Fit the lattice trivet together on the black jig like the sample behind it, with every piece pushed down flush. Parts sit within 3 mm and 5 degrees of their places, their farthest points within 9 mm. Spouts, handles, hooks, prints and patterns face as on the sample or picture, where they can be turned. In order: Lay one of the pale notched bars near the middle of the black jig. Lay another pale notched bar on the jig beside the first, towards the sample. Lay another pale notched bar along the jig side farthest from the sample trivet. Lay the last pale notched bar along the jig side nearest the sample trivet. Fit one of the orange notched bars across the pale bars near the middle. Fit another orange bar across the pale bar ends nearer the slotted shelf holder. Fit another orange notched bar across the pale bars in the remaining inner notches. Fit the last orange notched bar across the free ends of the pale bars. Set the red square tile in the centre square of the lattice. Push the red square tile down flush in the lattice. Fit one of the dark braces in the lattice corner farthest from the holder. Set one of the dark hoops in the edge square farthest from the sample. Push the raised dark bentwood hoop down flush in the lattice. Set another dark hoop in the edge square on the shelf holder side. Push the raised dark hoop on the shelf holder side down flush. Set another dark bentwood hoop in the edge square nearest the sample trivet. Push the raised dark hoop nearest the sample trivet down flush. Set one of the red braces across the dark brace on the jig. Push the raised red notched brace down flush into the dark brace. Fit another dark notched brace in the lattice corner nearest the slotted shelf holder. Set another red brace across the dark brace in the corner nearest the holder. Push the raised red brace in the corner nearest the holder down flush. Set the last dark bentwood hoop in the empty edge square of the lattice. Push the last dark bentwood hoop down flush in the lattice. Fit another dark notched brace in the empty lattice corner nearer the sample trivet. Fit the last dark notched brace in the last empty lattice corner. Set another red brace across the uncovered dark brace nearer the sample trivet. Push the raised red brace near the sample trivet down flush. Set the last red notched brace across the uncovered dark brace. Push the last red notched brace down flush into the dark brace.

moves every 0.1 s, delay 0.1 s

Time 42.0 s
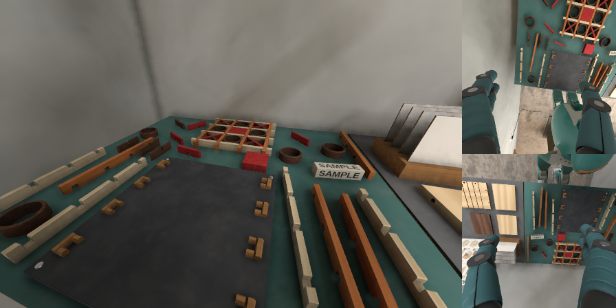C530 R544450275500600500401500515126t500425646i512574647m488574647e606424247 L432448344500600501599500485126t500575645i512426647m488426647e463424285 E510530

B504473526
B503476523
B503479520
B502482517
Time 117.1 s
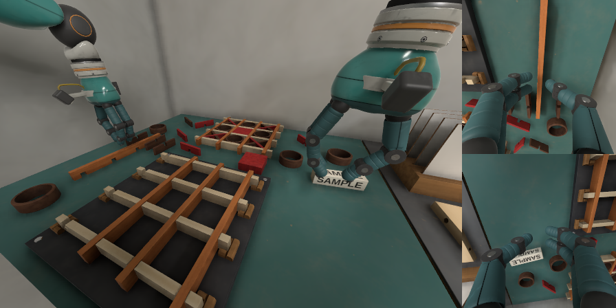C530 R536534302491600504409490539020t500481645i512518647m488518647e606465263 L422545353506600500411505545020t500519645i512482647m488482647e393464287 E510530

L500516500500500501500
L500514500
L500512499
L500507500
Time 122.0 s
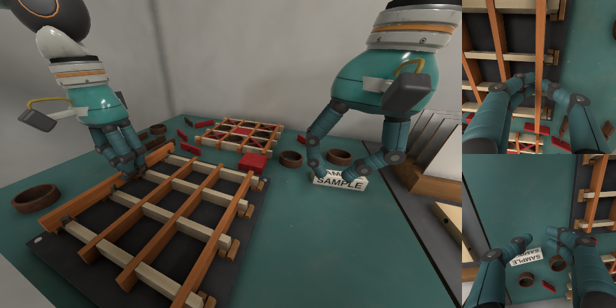C530 R536535302491600504409490539020t500481645i512518647m488518647e606465263 L448545316509600498409509540003t500510645i512489646m488490647e386456281 E510530

L500504500
L501505500
L500505500
L500505500
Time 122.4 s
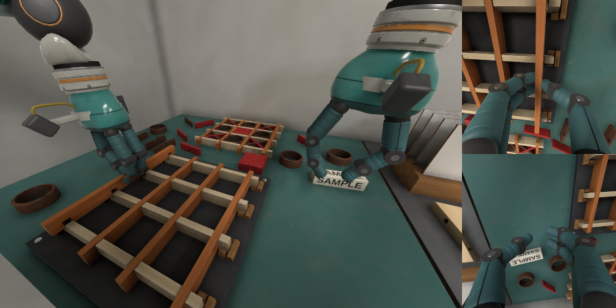C530 R536535302491600504409490539020t500481645i512518647m488518647e606465263 L448547316509600498409509540003t500510645i512489646m488490647e386457281 E510530

L500505500
L500505500t500470481
L500505500
L500506500
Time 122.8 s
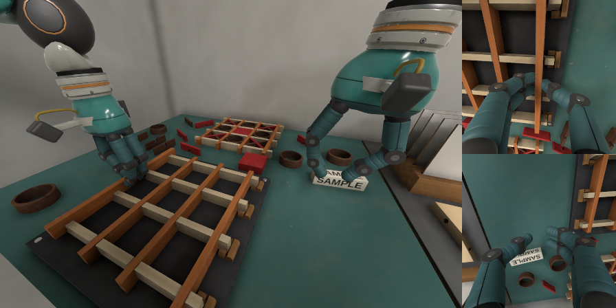C530 R536535302491600504409490539020t500481645i512518647m488518647e606465263 L448548316509600498409509540003t500510645i512489646m488490647e386458282 E510530

L500508500
L500510499
L500511499
L501504500
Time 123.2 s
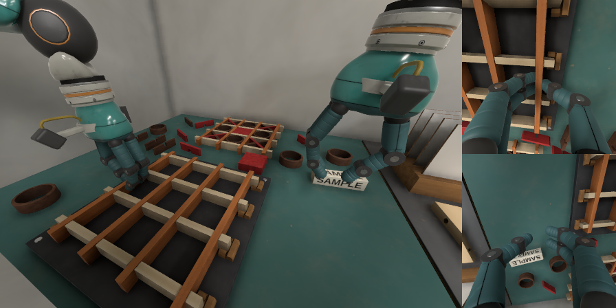C530 R536535302491600504409490539020t500481645i512518647m488518647e606465263 L448551316509600498409509540003t500510645i512490646m488490647e386459282 E510530

hold
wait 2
L500502500t500484492i500514494m500515493
L500501500t500501500i500501500m500501500
Lt500501500i500499500m500499500
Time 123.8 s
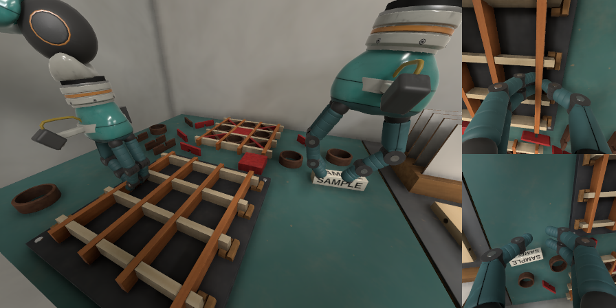C530 R536535302491600504409490539020t500481645i512518647m488518647e606465263 L448551316509600498409509540006t500512645i512489647m488489647e386459282 E510530

L500500500t500502500i500497500m500497500
L500492500t500503500i500496500m500496500
L502483501t500508500i500492500m500491500
L515478506501500501500t500517500i500485500m500484500
L530480511t500523500i500478500m500478500
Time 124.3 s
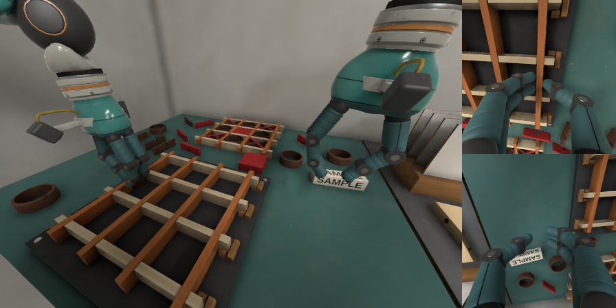C530 R536534302491600504409490539020t500481645i512518647m488518647e606465263 L449546316509600498409509540017t500518645i512483647m488483647e388457283 E510530

L542487516500500502500t500523500i500477500m500477500e535497523
L547494518500500502500i500483500e543500526
L549498518501500502500e546504524
L549501517e546507521
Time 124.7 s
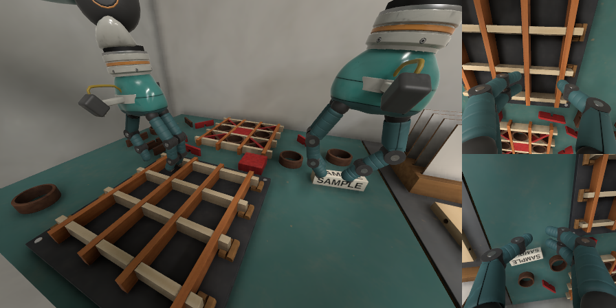C530 R536535302491600504409490539020t500481645i512518647m488518647e606465263 L467541324506600499409506540064t500542645i512460647m488460647e405457293 E510530

L549499518501499501500
L549501518501499501500
L549500518502500501500
L548501518501500502500
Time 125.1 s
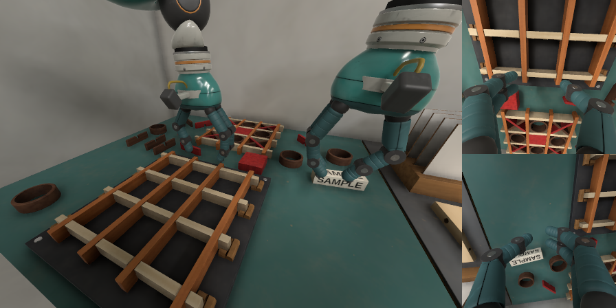C530 R536534302491600504409490539020t500481645i512518647m488518647e606465263 L489541332504600500408504539068t500543645i512458647m488458647e426461300 E510530

L547501517501500502500e554508503
L543503515e550508499
L531506512
L517508507501499500500
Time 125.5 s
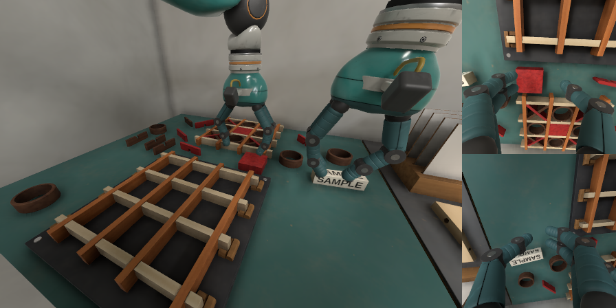C530 R536534302491600504409490539020t500481645i512518647m488518647e606465263 L508542339502600501408502540068t500543645i512458647m488458647e448465300 E510530

L507507503
L502503501501500500500
hold
L499500500
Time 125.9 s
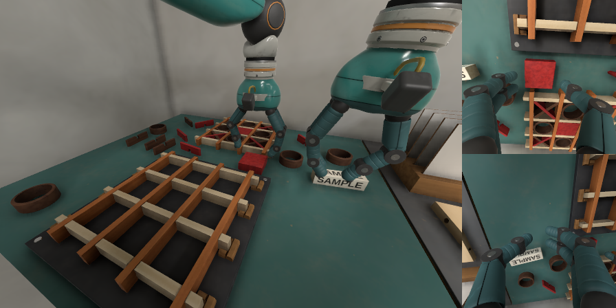C530 R536534302491600504409490539020t500481645i512518647m488518647e606465263 L512544340502600501408501539068t500543645i512458647m488458647e451467300 E510530

hold
hold
L500505500
L501510500
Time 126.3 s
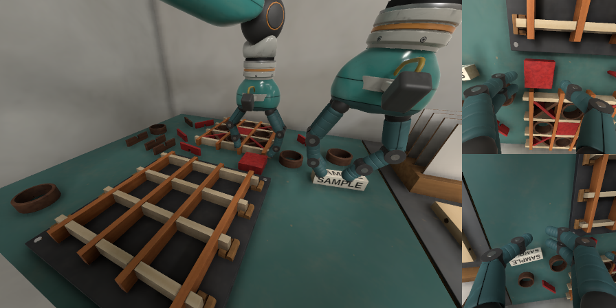C530 R536534302491600504409490539020t500481645i512518647m488518647e606465263 L511544341502600502408501539068t500543645i512458647m488458647e450467300 E510530

L501514500
L500516500
L500515500
L500512500
